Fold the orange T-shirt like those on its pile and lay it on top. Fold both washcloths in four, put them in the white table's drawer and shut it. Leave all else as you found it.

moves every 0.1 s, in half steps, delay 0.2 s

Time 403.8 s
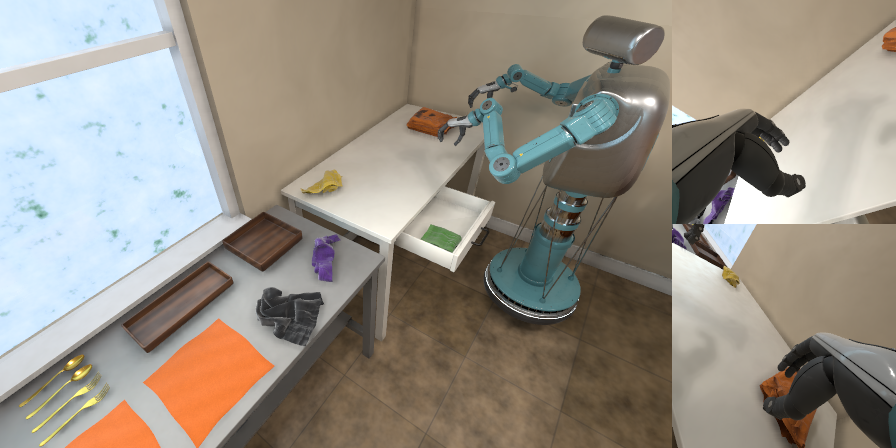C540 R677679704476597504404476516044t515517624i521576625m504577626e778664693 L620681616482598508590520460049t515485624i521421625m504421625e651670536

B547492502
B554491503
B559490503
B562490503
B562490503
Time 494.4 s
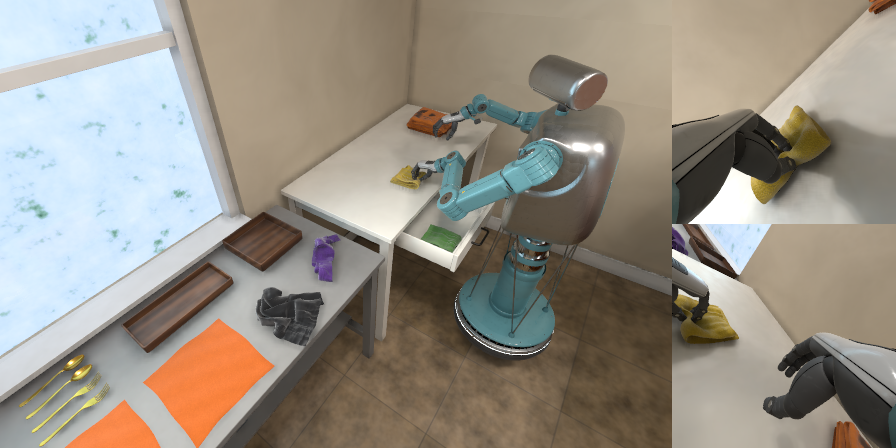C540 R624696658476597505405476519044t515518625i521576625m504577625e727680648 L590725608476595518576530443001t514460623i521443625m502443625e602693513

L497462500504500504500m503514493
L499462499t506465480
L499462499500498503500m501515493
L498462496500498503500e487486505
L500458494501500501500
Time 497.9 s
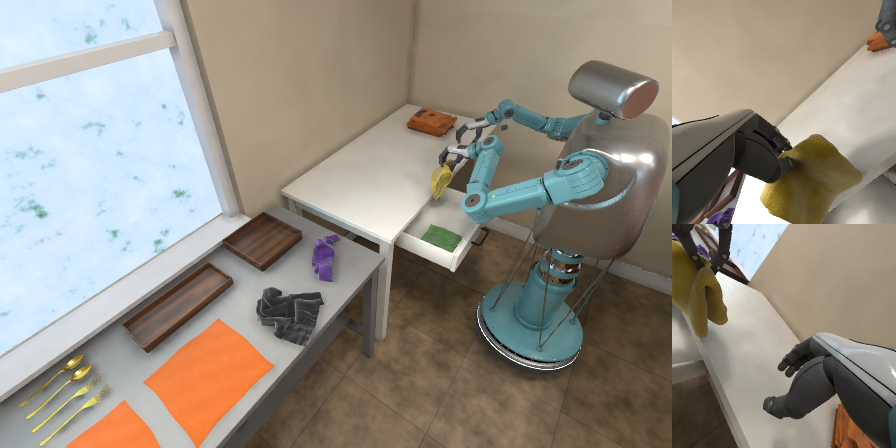C540 R651696638476597505405476518044t515518625i521576625m504577625e750680630 L615694584470593523574537444001t515460623i521443625m504444625e618685498

B487500500
R497502503500500500500
hold
hold
hold
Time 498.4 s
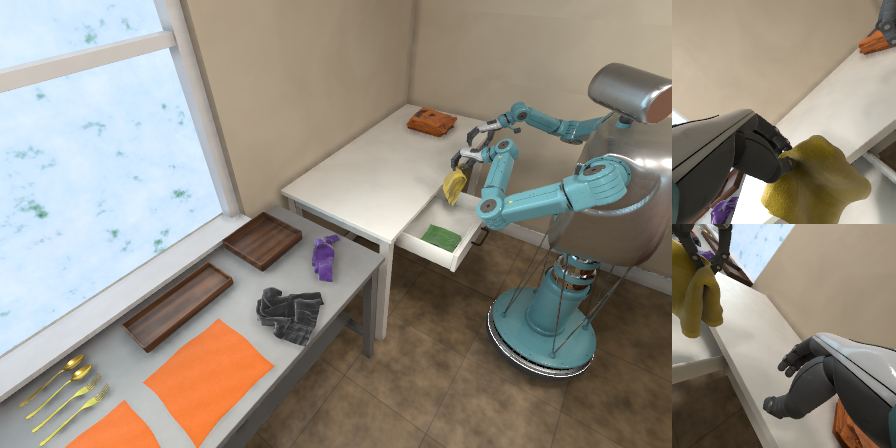C540 R659696632476597505405475519044t515518625i521576625m504577625e761680622 L623694578470593522574537444001t515460623i521443625m504444625e629685490

hold
hold
hold
hold
hold
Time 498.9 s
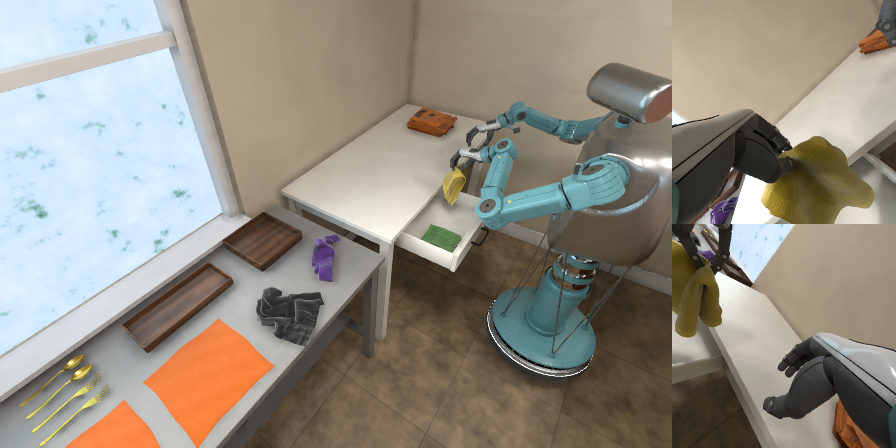C540 R658696632476597505405476519044t515518625i521576625m504577625e761680623 L623694578470593522574537444001t515460623i521443625m504444625e629685490

hold
hold
hold
hold
hold
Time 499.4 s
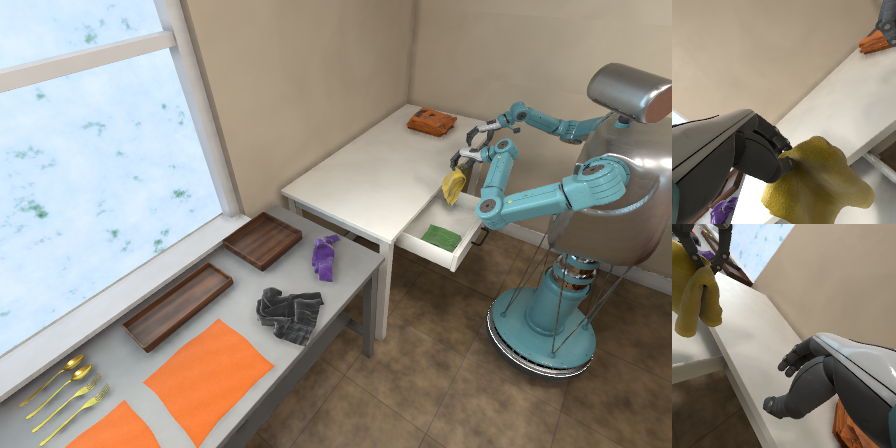C540 R659696632476597505405475518044t515518625i521576625m504577625e761680623 L623694578470593522574537444001t515460623i521443625m504444625e629685490

hold
hold
hold
hold
hold
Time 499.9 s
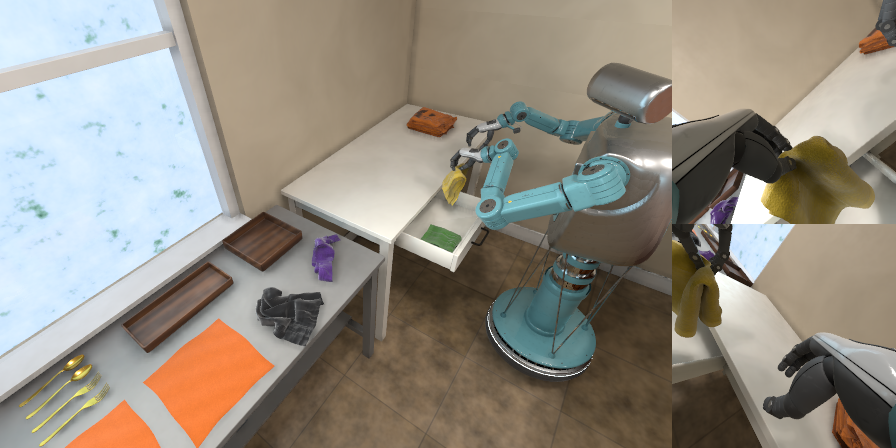C540 R659696632476597505405475518044t515518625i521576625m504577625e761680622 L623694578470593522574537444001t515460623i521443625m504444625e629685490

hold
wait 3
L503506497500502500500
L506514494501504501500
L510524490503506503500
L512532487503508503500
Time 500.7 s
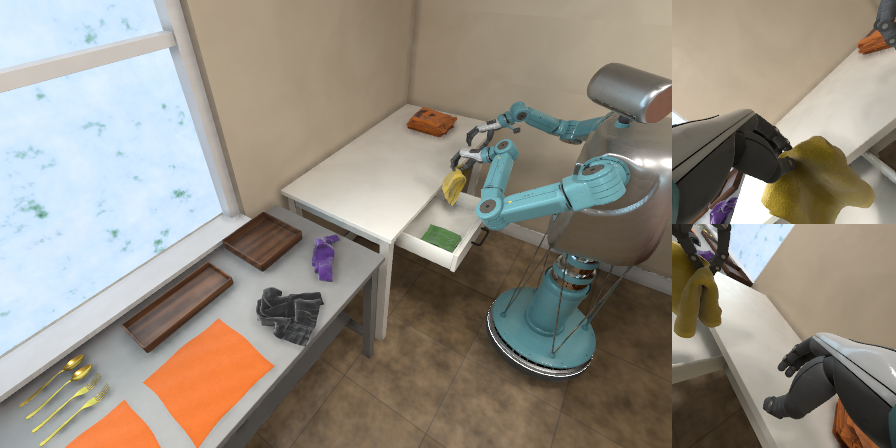C540 R659696632476597505405475519044t515518625i521576625m504577625e761680622 L623695578470593523574537444001t515460623i521443625m504444625e629685489

L514542486503508503500
L514544486502508504500
L510542487503508506500
L505540491506506506500
L500534497507502507500e505510477
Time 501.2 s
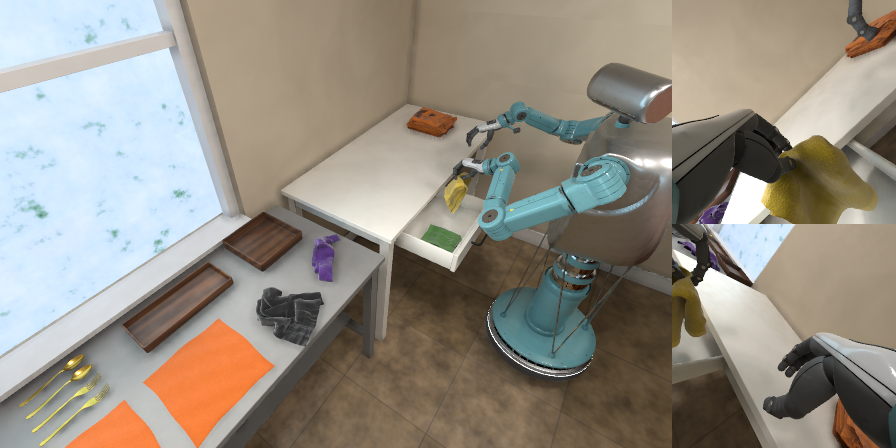C540 R659696632476597505405475518044t515518625i521576625m504577625e761680622 L626705574469591527568541439001t515460623i521443625m504444625e630690482

L493530504509500511500i498527486e504508484
L486530509512500514500
L482530513514500514500
L481528515516500515500
L481528515513500515500
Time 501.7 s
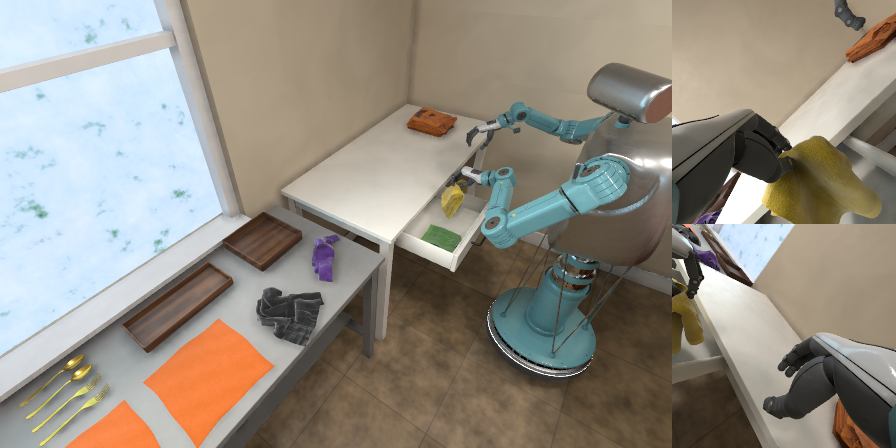C540 R659696632476597505405476519044t515518625i521576625m504577625e761680622 L624713575461585535563552442001t515459623i521443626m504444626e632693476

L485528510510500512500
L490528507509500508500
L497530503
L501532499
L504532496e506506497
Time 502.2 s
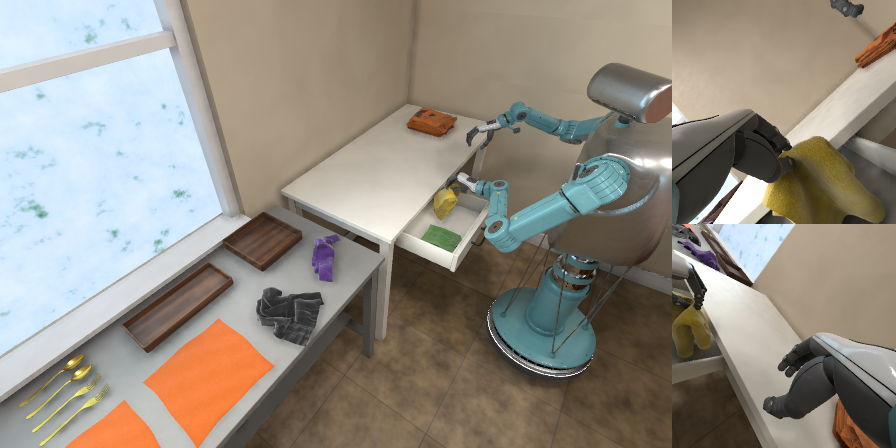C540 R659696632476597505405475518044t515518625i521576625m504577625e761680622 L620721579453577543557564448001t515459623i521442626m504443626e635697474

L507530496e506504497
L510526493e507506496
L512524490499500499500
L518522487496500496500
L521520484494500494500
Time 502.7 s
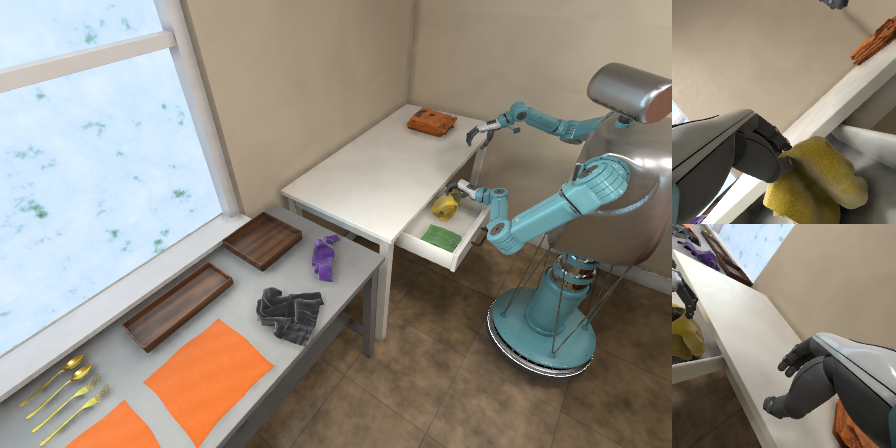C540 R659696632476597505405475518044t515518625i521576625m504577625e761680622 L622729577453577543557564448001t515459623i521442626m504443626e637698473

L522518482494500494500
L525516482493500493500
L525516482493500490500
L522516482491500489500
L521516484490500490500
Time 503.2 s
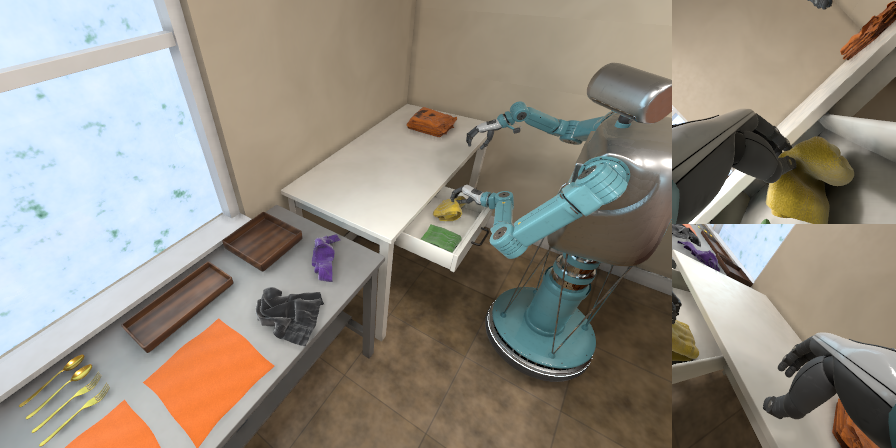C540 R659696632476597505405475518044t515518625i521576625m504577625e761680622 L628734573458582539560558445001t515459623i521442626m504444626e640701471

L518516487490500490500
L514516491491500489500
L508516494491500489500t505465480e494496503
L504516498488500489500
L500518500488500489500
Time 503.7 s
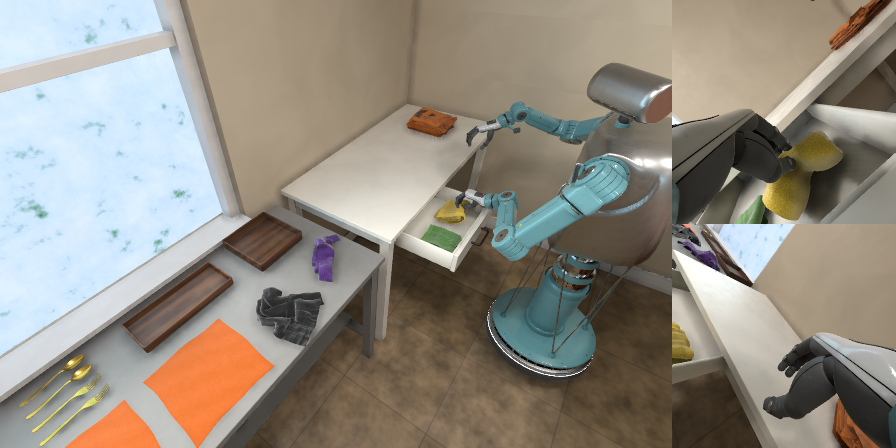C540 R659696632476597505405475518044t515518625i521576625m504577625e761680622 L633739569466588532565547440001t515459623i521443625m504444626e641702469

L499520501488500486500
L499522501488500486500
L499522501487500485500
L499522501487500485500
L499520501487500485500
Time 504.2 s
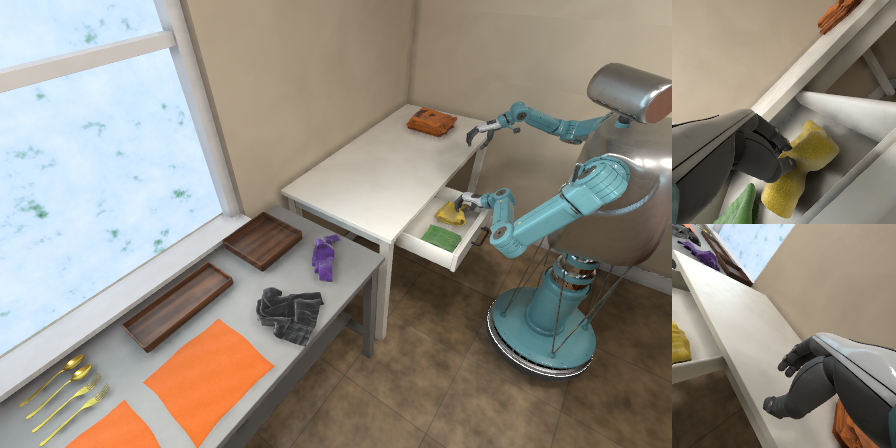C540 R659696632476597505405475518044t515518625i521576625m504577625e761680622 L634744568476595522570532436001t515460623i521443625m504444625e640701472

L499520501487500488500
L499518501488500489500
L499514501491500489500
L499510501494500492500t506463480
L500508500496500496500
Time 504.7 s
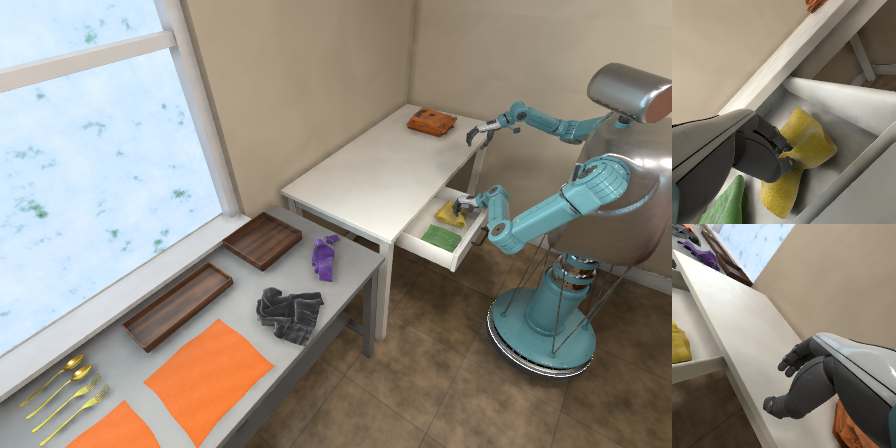C540 R659696632476597505405475519044t515518625i521576625m504577625e761680622 L634750568488599511573516433001t515460623i521444625m504445625e639700475

hold
L500506500499500499500m501515492
Lt506463479i498527486
hold
L500504497
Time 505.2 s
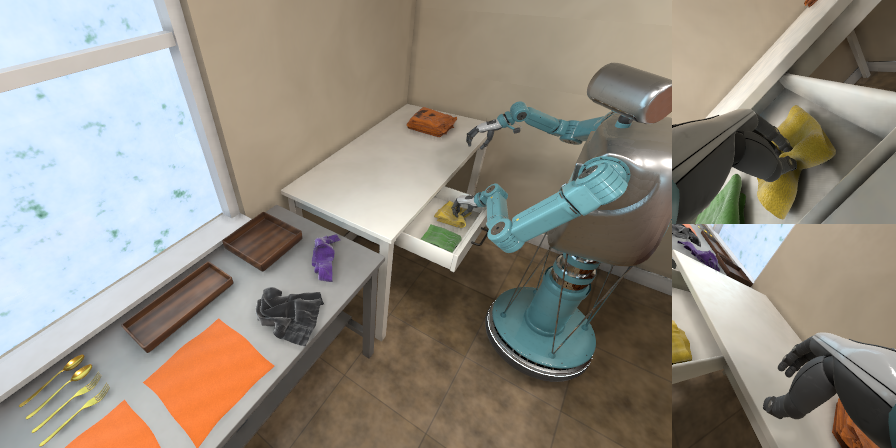C540 R659696632476597505405475518044t515518625i521576625m504577625e761680622 L634750569491599509573512433001t515460624i521443625m501446625e639699476

Lt506463479m504513493
Lt504471486i498521491m504510495
Lt502489496i499509497m503503498
L499506499499500499500t500504501i499498500m502495500
Lt498503501i497499500m502498500
L497502500496500499500t499509500i498494499m502493499
Lt499504500i499498500m501497500
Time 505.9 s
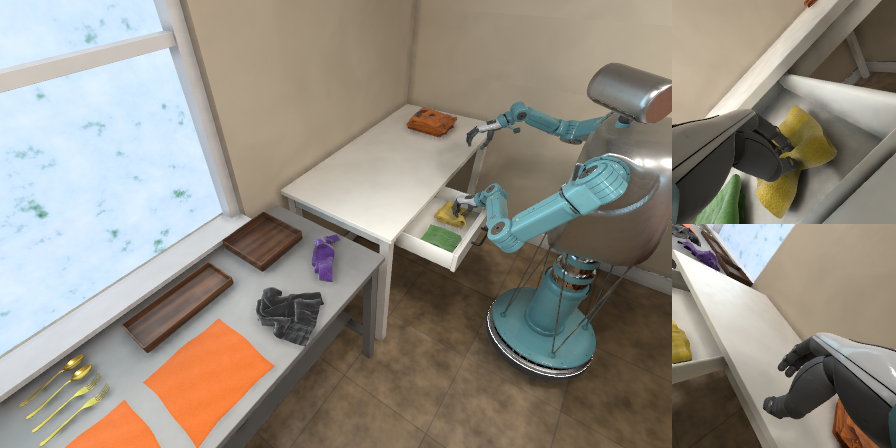C540 R659696632476597505405475519044t515518625i521576625m504577625e761680622 L634750569492599508573512433004t516462624i522442626m503443626e639699476

L499500501497500497500t499508499i499493499m501492499
L497500500t500503500i499496500m500497501
L497498500497500497500t500506500i499490499m500494500
L499498501t501502500i501496500m499498500
L499498501499500499500t500506500i501495500m499494500
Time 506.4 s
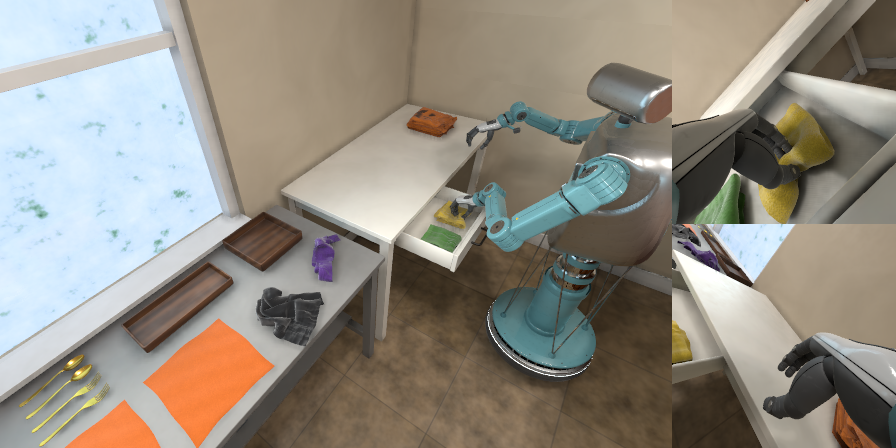C540 R659696632476597505405475518044t515518625i521576625m504577625e761680622 L633751569494600506573509432021t515471624i520436625m505435625e639699477

L499496501499500499500t500503500i501499501m500497500e493492504
L499492501t500504500i500497501m500496500
L500486500499498499500
L500480500t500503500i500497500m500497500
L500472500500500497500
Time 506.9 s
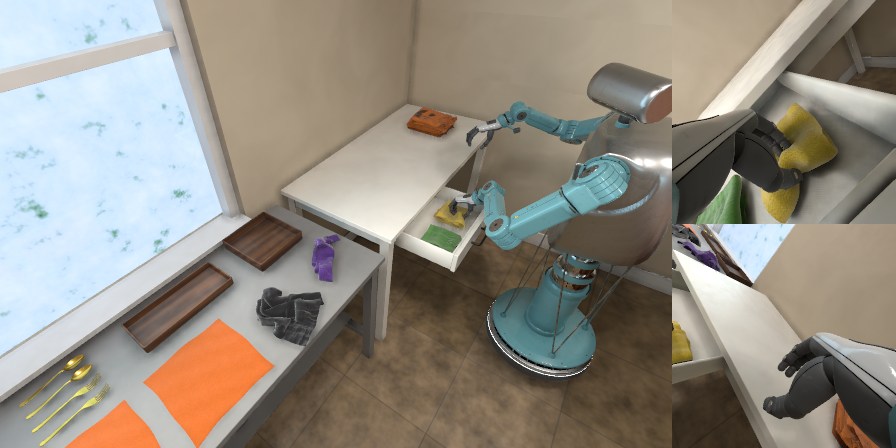C540 R659696632476597505405475519044t515518625i521576625m504577625e761680622 L633750569495600504573506432032t515477624i521429625m504429625e637697478

L494466497t500503500i500498500m500498500
L489456495500500500500i500498500m500498500
L481446491499498501500
L476438488500496500500t500502500i500498500m500498500
L468428484500496500500e467472491
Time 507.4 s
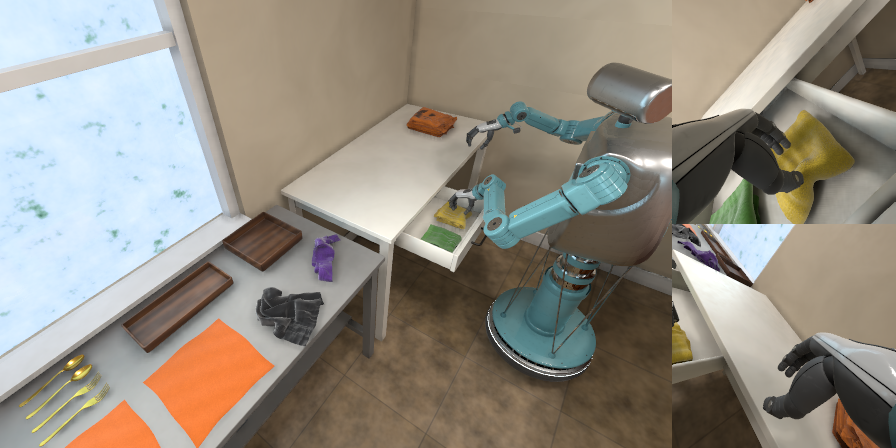C540 R659696632476597505405475518044t515518625i521576625m504577625e761680622 L632741568496600504574505433039t515480624i521426626m504426625e635695478

L464424480500494500500t500502500m500498500e464466491
L458420480500494500500i500499500m500499500
L458420480499494499500t501502500i500498500m500499500
L460424478499494499500m500499500
L461430480t500502500i500498500m500498500
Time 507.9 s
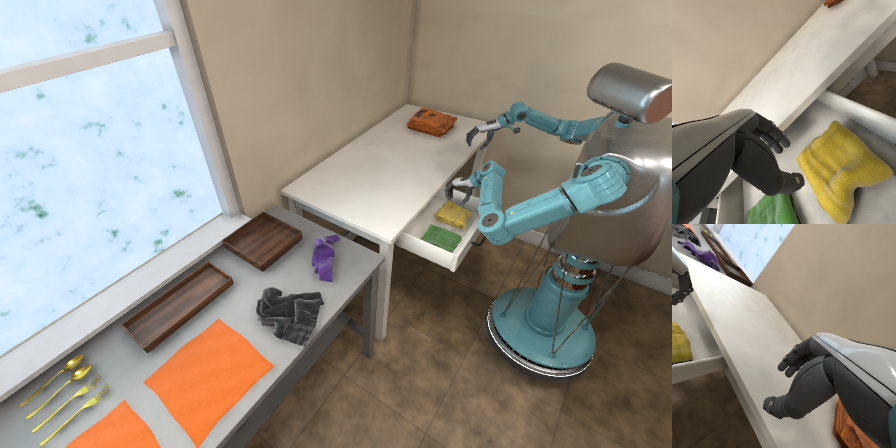C540 R658696632476597505405475518044t515518625i521576625m504577625e761680622 L623722564496600504577506436044t515482624i521424626m504423625e627688475

L464438482499496501500
L470448485499496501500t500502500i500498500m500498500
L480462489500496500500i500499500
L487476493
L493490496
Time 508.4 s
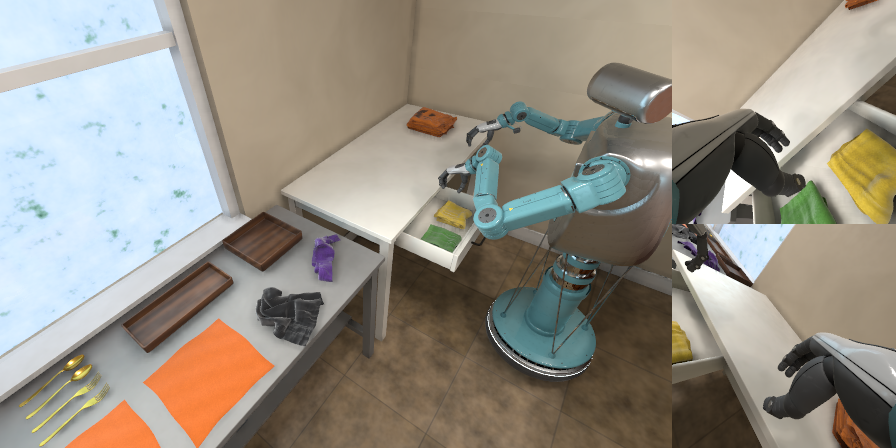C540 R659696632476597505405475518044t515518625i521576625m504577625e761680622 L613704559496600503579505439048t515485624i521421626m504421625e621681474

hold
L500500500
hold
Lt500497500i500503500m500503500
L506508503t500495500m500501500
L511518505t501487498i500508499m500504499
L519534509t500497500i500504500m500504500
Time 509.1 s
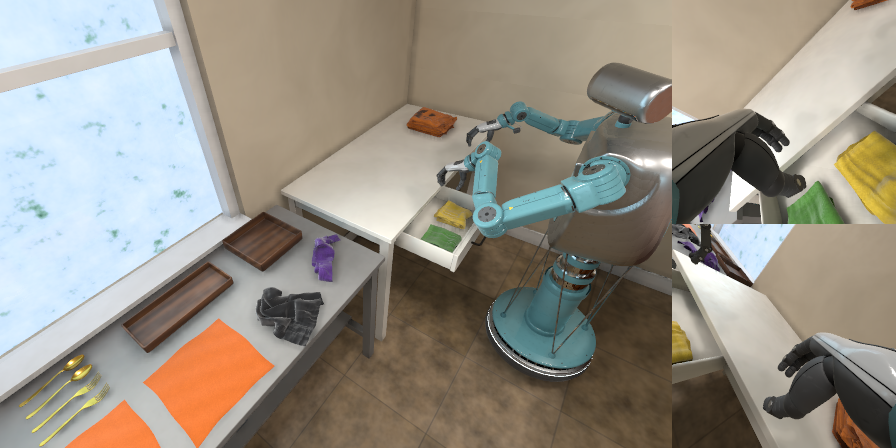C540 R659696632476597505405475518044t515518625i521576625m504577625e761680622 L612701558496600503580505440049t515485624i521421626m504421625e620679474

L526548514t500492499i500507499m500504500e513518507
L534560516499500499500t499502501i500501500m500501500e517524508
L539570517t500498500i500504500m500505500e523530511
L541576517t500499501
L540576516t500497500i500504500
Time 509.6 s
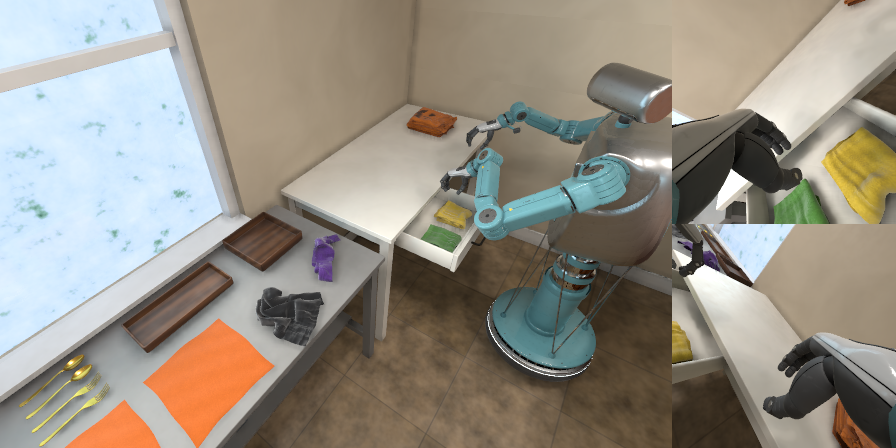C540 R658696632476597505405476518044t515518625i521576625m504577625e761680622 L617711560496600502580504440033t515476624i521430625m504426625e623684475

L540574516t500497500i500504500m500505500
L534572513499500499500t500496500i500504500
L528564508t500496500i500504500m500505500
L521556504t500496500i500504500m500505500
L513548501i500501500m500502500e513512495
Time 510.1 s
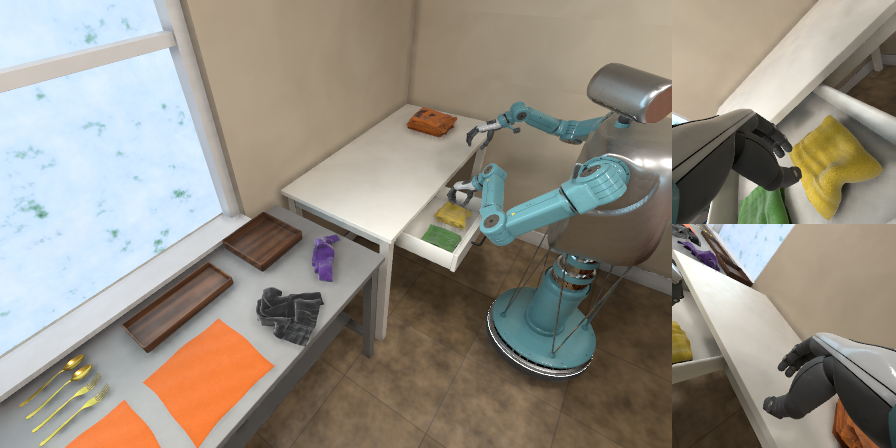C540 R659696632476597505405475519044t515518625i521576625m504577625e761680623 L628731565497600501580503440024t515473624i521435625m504433625e632693478

L510544498t500490497i500506498m500503499e510508496
L508540497t500499500i500501500m500502500e511510494
L508540497t500498500i500501500m500501500e511512494
L507534498t501490497i500506498m500504499
L506528500t500501500i500499500m500500501
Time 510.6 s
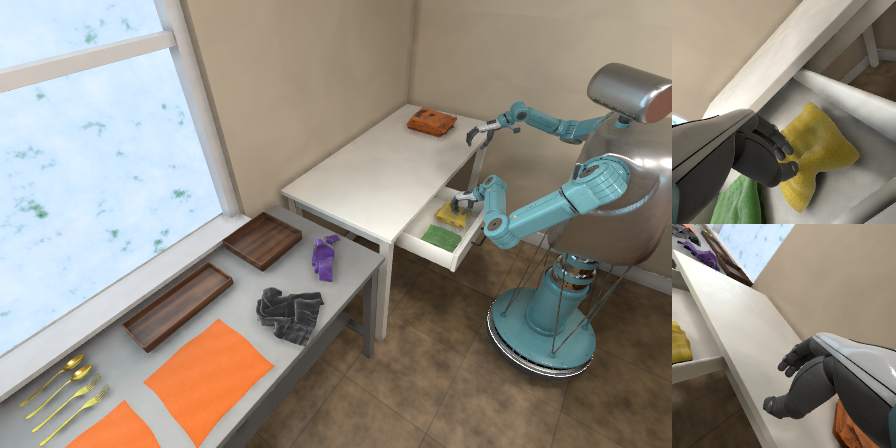C540 R659696632476597505405475519044t515518625i521576625m504577625e761680622 L632744565497600501580503440010t516465623i521441624m504438625e636696477

L504522498t500496499i500502500m500502500
L503516497t499506502i500497502m500499501
Lt500499500i500501500m500501499
Lt500496499i500503499m500503499
L496492499t500497499i500501499m500502499
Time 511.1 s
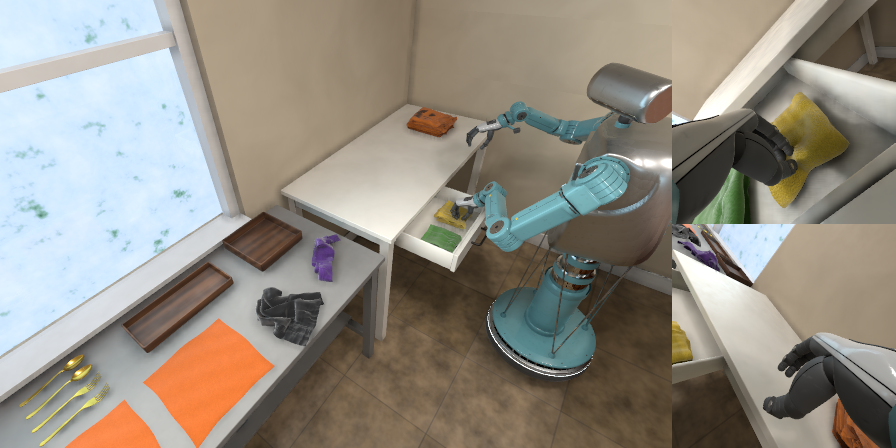C540 R659696632476597505405475518044t515518625i521576625m504577625e761680623 L633751564497600501580503440007t516463623i521442625m504440625e638699477

L493482496t500504501i500497501m500498501
L488468492t500509502i500492501m500494501
L484458490i500494501m500495501
L483454489t500508501i500494500m500494500
L486456489t500503500i500498500m500498500
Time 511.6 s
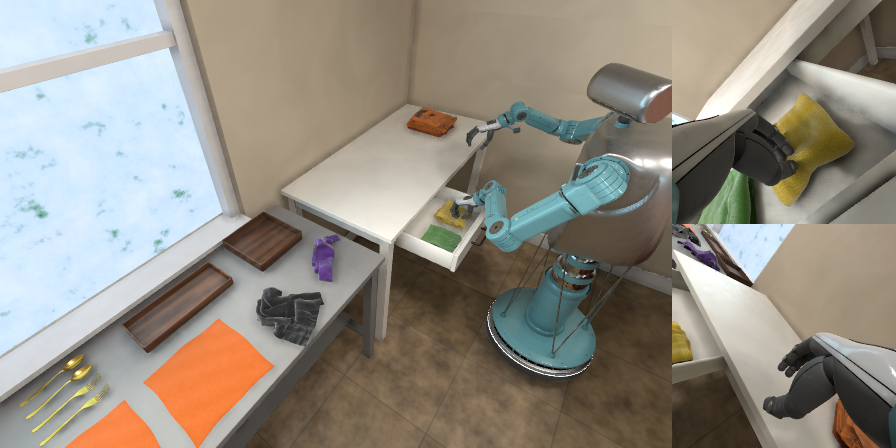C540 R659696632476597505405475518044t515518625i521576625m504577625e761680623 L632748563497600501580503440011t515465624i521439625m504439625e637698476

L488464492t500506500i500495500m500495500e481484493
L491474495t500504500
L494488497
hold
L500500500
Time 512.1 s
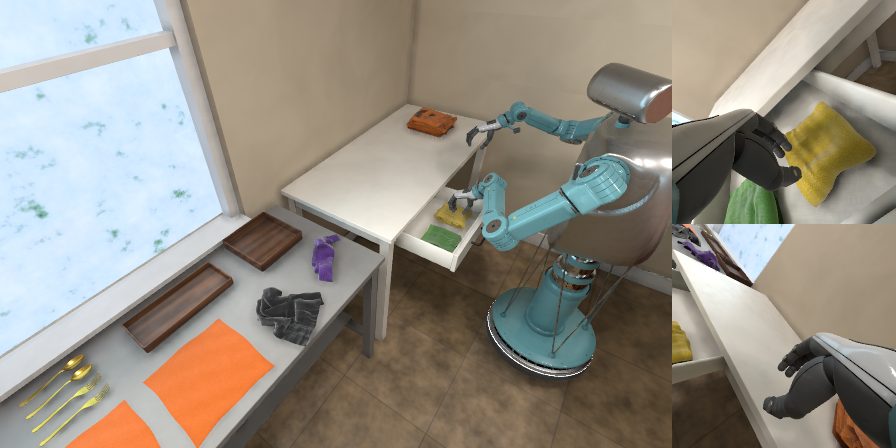C540 R659696632476597505405475518044t515518625i521576625m504577625e761680623 L628738561497600502580503440027t515474624i521432625m504432625e632694474

hold
L500500500t500503500i500498500m500498500
L497500497500500497500i500497500m500497500
L491500492498500496500i500498500m500498500
L484498485496500496500t500504500i500496500m500496500
L475498479494500494500t500503500i500498500m500498500
L470498474494500492500t500506500i500495500m500495500
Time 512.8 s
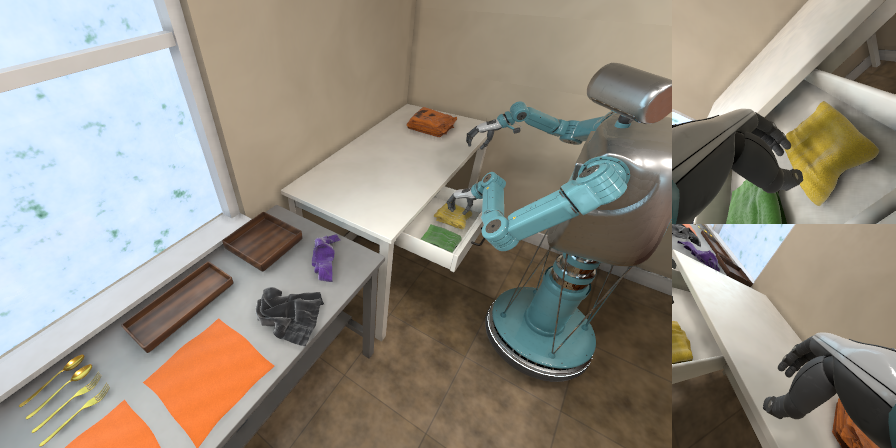C540 R659696632476597505405475518044t515518625i521576625m504577625e761680623 L627737560499600501580501440034t515478624i521428625m504428625e632694473

L464498468493500487500t500502500i500498500m500498500
L460496467491500486500t500506500i500494500m500494500
L458496466490500488500t500502500i500498500m500498500
L457498464490500488500t500507500i500493500m500494500
L457498464490500488500t500502500i500498500m500498500e480474478
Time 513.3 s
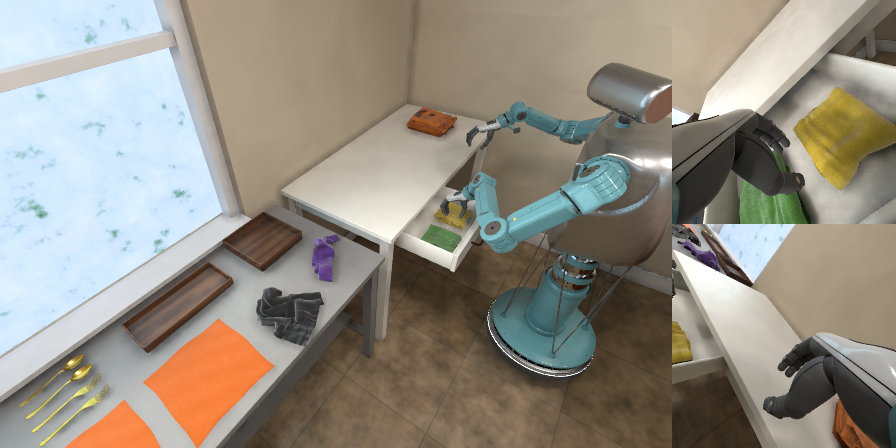C540 R658696632476597505405475518044t515518625i521576625m504577625e761680622 L619737553508600494580491440045t515483624i521423625m504423626e627690467

L458498466491500489500t500507500i500494500m500494500
L458498468491500489500t500502500i500499500m500498500
L464498474493500490500t500507500i500494500m500493500
L467498480494500492500t500502500i500498500m500498500
L474500486496500493500t500506500i500493500m500493500
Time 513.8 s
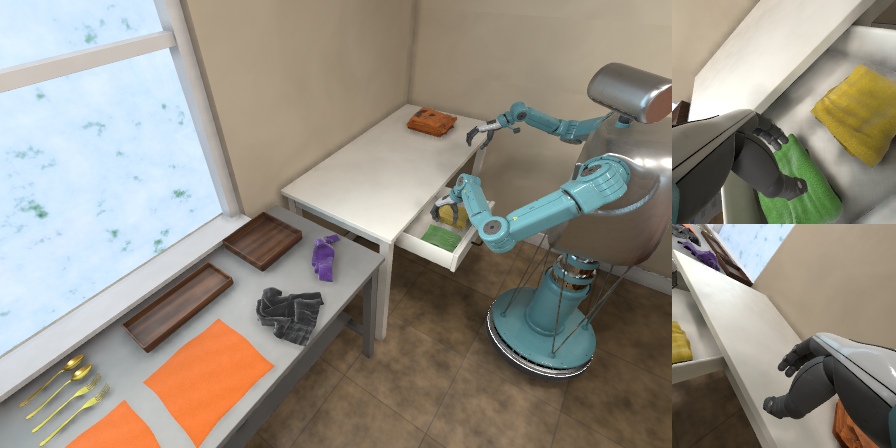C540 R659696632476597505405475518044t515518625i521576625m504577625e761680622 L608736543519597486578477442059t515490624i521416625m504416626e623684462

L479500493t500502500i500498500m500498500
L484506502499500499500t500506500i500494500m500495500
L486516506t500503500i500498500m500498500
L488528510t500504500i500496500m500496500
L486534512t500503500
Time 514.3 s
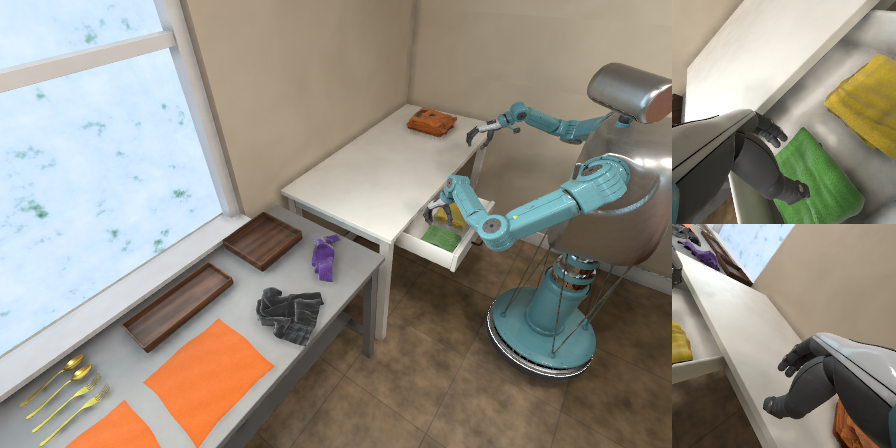C540 R659696632476597505405475518044t515518625i521576625m504577625e761680622 L602736540524596483576471442070t515496625i521410625m504410626e621682462

L486536512i500497500m500497500
L489534509
L494532506
L496530502
L497526503
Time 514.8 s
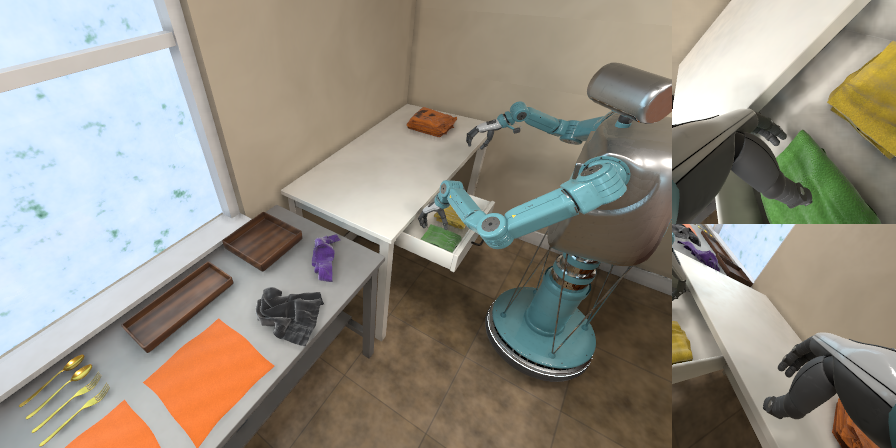C540 R659696632476597505405476519044t515518625i521576625m504577625e761680622 L598744543524595482576470443080t515501625i521406625m504406626e623685466

L499524501
L499520501
L500514500
L501506499
L504502496
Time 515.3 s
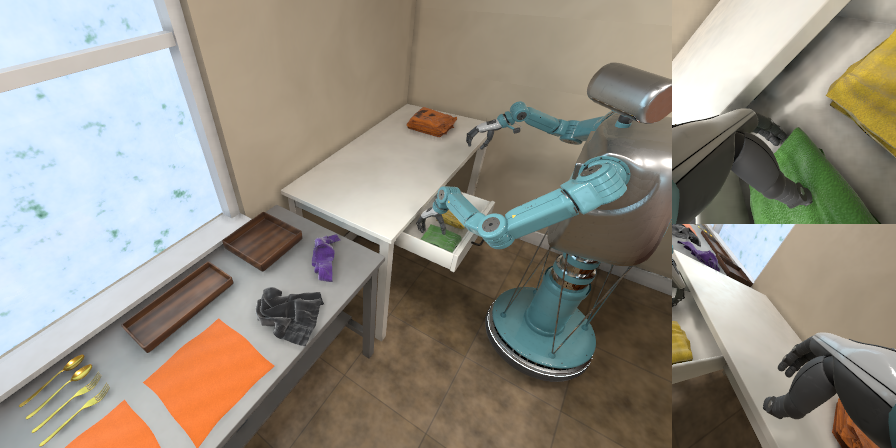C540 R659696632476597505405475518044t515518625i521576625m504577625e761680622 L597751543524595482576470443080t515501625i521406625m504405626e625687468

L508502494
L511502491
L512502490m501501500
L514502488
L514502488
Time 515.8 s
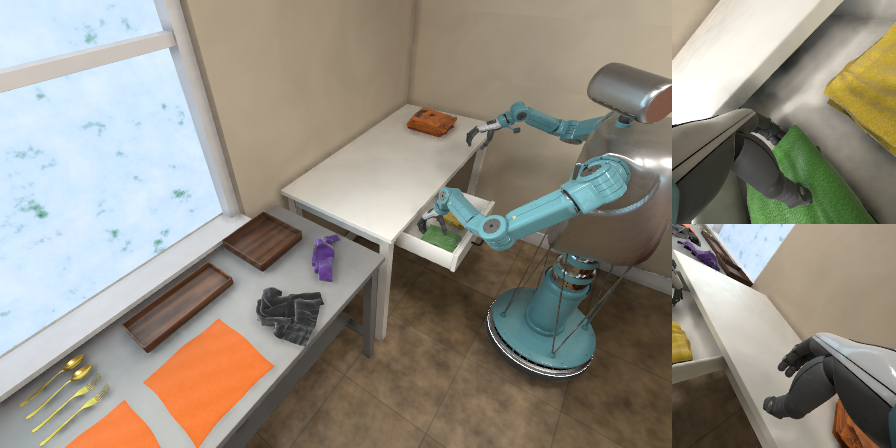C540 R659696632476597505405475518044t515518625i521576625m504577625e761680622 L599752542523596483576471442080t515501625i521406625m504405625e625687467

L514502491
L510502493i500501500
L506502494
hold
L501500499m499500500
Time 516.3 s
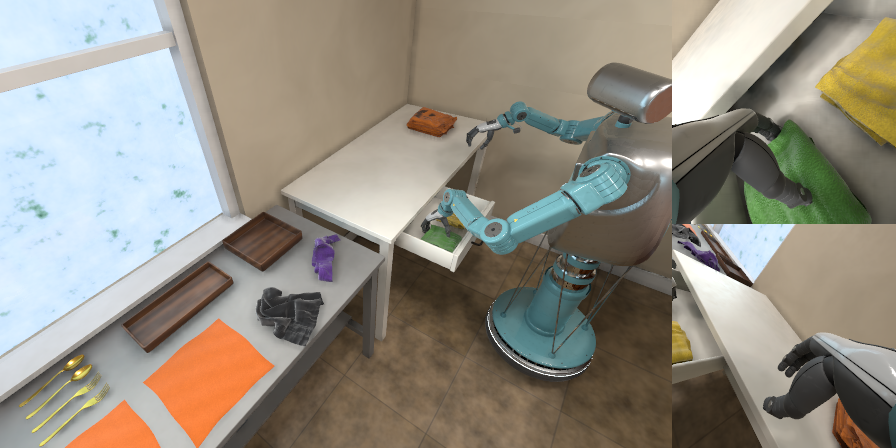C540 R659696632476597505405475518044t515518625i521576625m504577625e761680622 L602752540523596483576471442080t515501625i521405625m505406625e626688463

hold
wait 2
L501500499
L503500497499500499500i499501500
L504500496
L506500497499500499500
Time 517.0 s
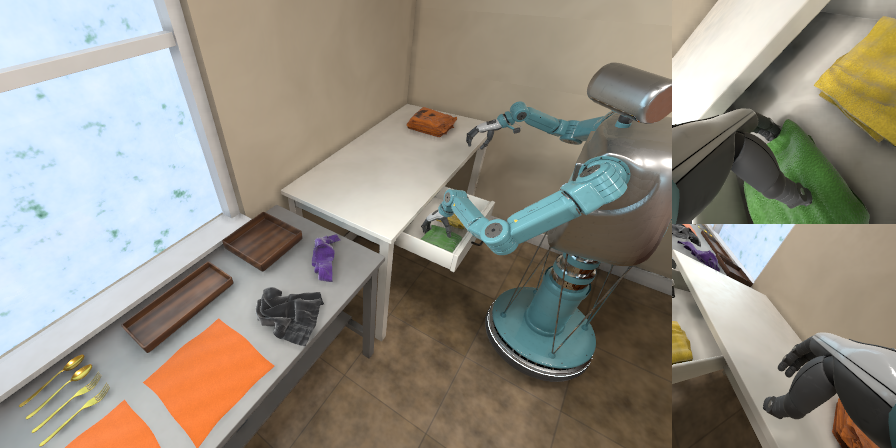C540 R659696632476597505405475518044t515518625i521576625m504577625e761680622 L603752539524596482576470442080t515501625i521406625m504406625e626688463

L507500496499500499500i501500500
L507500493497500497500e494494497
L507500493
L507500493498500496500
L507500493
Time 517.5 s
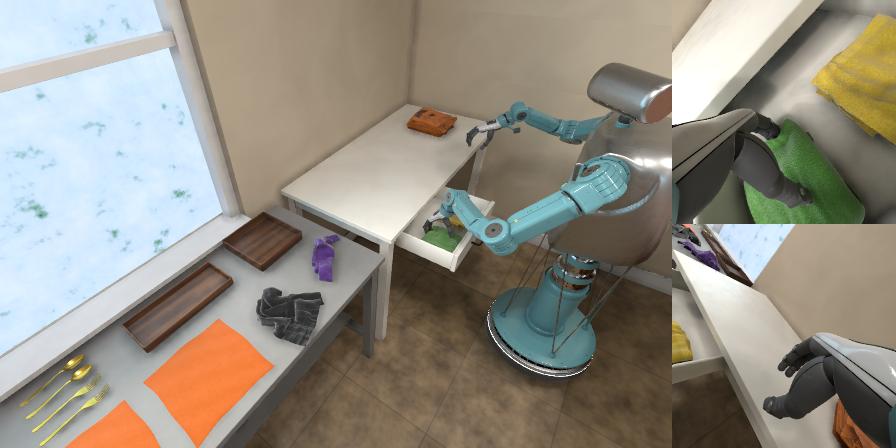C540 R659696632476597505405475519044t515518625i521576625m504577625e761680622 L604752538525595481576468443080t515501625i521406625m504406625e625688462

L506500494497500497500i499500500
L506500494
L506500494m501500500
L504500496500500497500
L503500497
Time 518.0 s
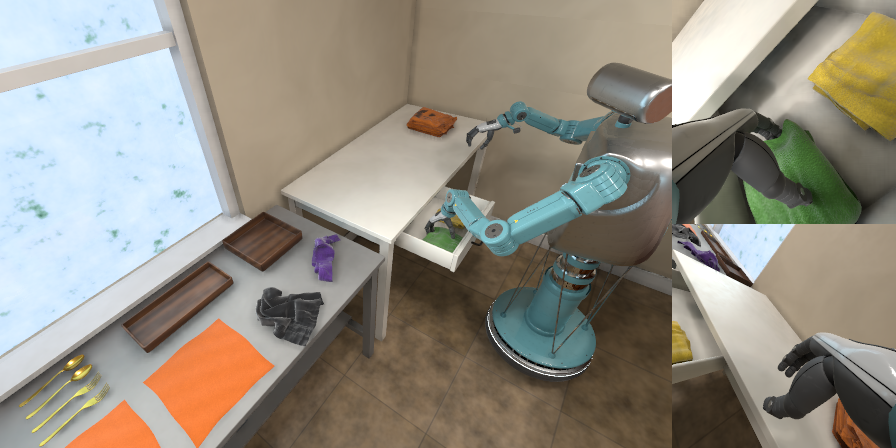C540 R659696632476597505405475518044t515518625i521576625m504577625e761680622 L606752536527594479575466443080t515501625i521405625m504406625e625687461

L501500499499500499500
Lm499500500
Li501500500
hold
hold
Li500501501
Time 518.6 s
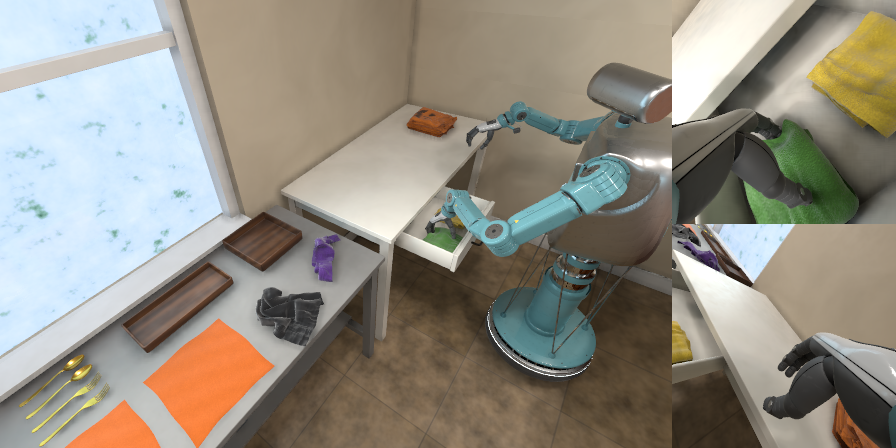C540 R659696632476597505405475518044t515518625i521576625m504577625e761680622 L606751536528594479575465444080t515501625i521405625m504406625e625687460

hold
L501500499
L501498499
L503496497
L503492497i500500499
L501492496
L500490497
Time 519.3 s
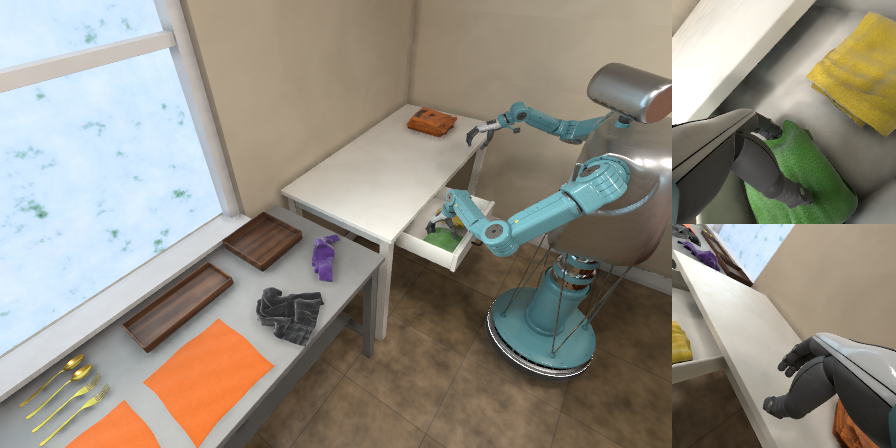C540 R659696632476597505405475519044t515518625i521576625m504577625e761680622 L607751535528594479575465444080t515501625i521406626m504406625e625687460

L501490499
L503488497
L503490494
L501490496
L503490497
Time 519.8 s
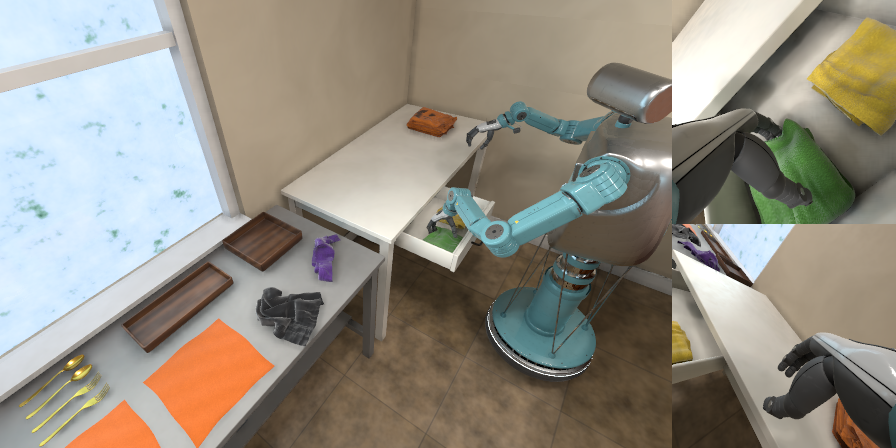C540 R659696632476597505405475518044t515518625i521576625m504577625e761680622 L607748535528594479575465444080t515501625i521406625m504406625e624686459

L503490497
L503492497
L501494499
hold
L500498500
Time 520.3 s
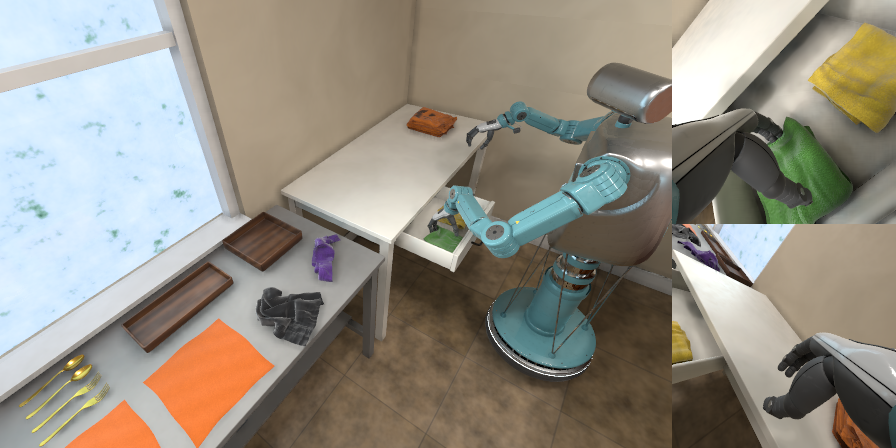C540 R659696632476597505405475518044t515518625i521576625m504577625e761680622 L608746534528594479575465444080t515501625i521406625m504406625e624686457

hold
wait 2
L499500501
L497502503
L493502504
L489502509501500501500
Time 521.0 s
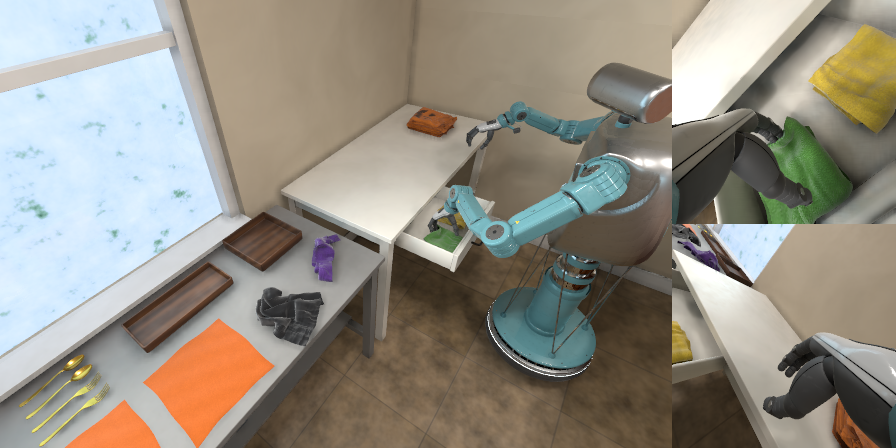C540 R659696632476597505405475518044t515518625i521576625m504577625e761680622 L608745534528594479575465444080t515501625i521406625m504406625e624686457

L486500512
L486500512501500501500
L486502512503500503500
L485502510502500504500
L485502510502500504500
